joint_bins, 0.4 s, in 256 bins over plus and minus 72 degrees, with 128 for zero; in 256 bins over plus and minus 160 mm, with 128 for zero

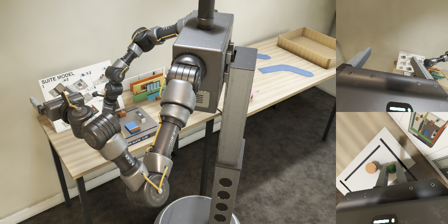R joints 67 14 -113 70 -37 -24 -58, 593 -108 866, 35 13 -93, 33 -94 -1, 22. L joints 2 56 50 125 -65 12 -99, 466 442 1406, 82 -56 -7, -57 -82 -6, 110. Torso joints 933. Base. Camera -134 1226 2022, 21 -77 -60, -97 -26 1

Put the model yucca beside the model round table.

127 128 128 127 129 128 127 1 128 128 128 128 128 128 128 255 128 128 128 128
